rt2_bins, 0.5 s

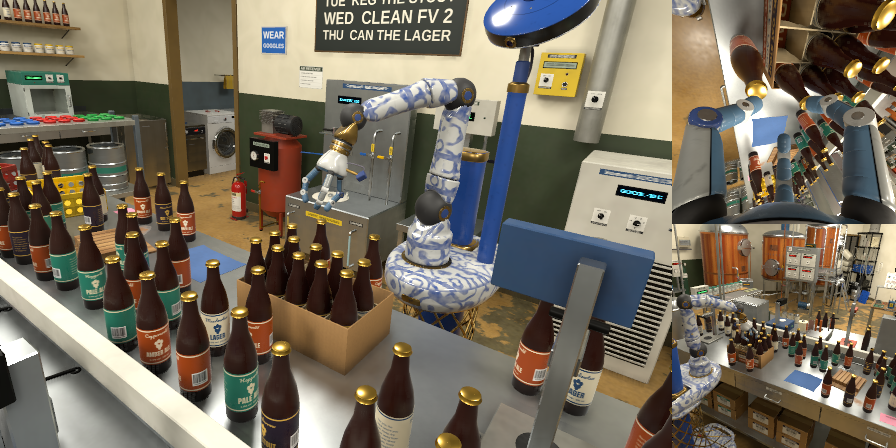R 370 -211 283, 37 -15 -92, 85 -33 40, 56, tips 0 -36 147, 31 18 146, -31 18 147. Base. Camera 1250 480 632, -77 -54 -34, -59 80 5

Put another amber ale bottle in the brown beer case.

0 102 135 119 127 123 106 155 128 128 128 128 128 128 128 128 128 128 128 128
